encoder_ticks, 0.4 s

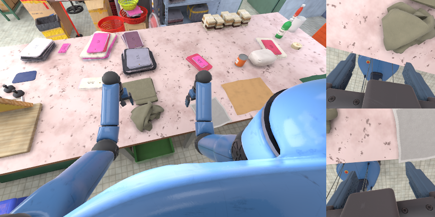R joints 21 12 102 0 -115 -21, 471 -363 274, 0 0 -100, 0 -100 0, 94. L joints -17 30 81 0 -111 17, 579 65 302, 0 0 -100, 0 -100 0, 94. Torso joints 830. Base. Head -19 60. Camera 94 -22 991, 48 -17 -86, -33 -95 0
2283,2187,3213,2048,744,1813,94,1856,2385,2971,2048,788,2240,94,830,0,0,2048,1832,2725

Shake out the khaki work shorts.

2283,2184,3220,2048,741,1813,94,1856,2381,2980,2048,785,2240,94,830,45,-17,2003,1832,2725
